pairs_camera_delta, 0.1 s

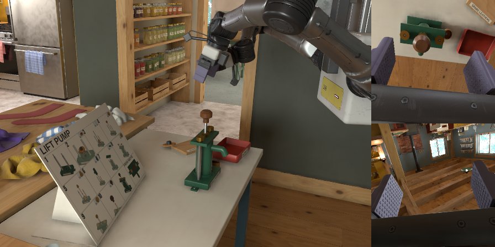R 71 -219 1382, -93 37 -8, 21 33 -92, 94. L 65 -163 1199, -34 83 44, 39 -30 87, 94. Base. Camera 617, 3 -94 -33

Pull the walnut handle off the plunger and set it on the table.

R: position x=-1 y=+19 z=+7 | L: position x=-1 y=+20 z=+7 | base forward=+0 left=+0 turn_left=+0.0
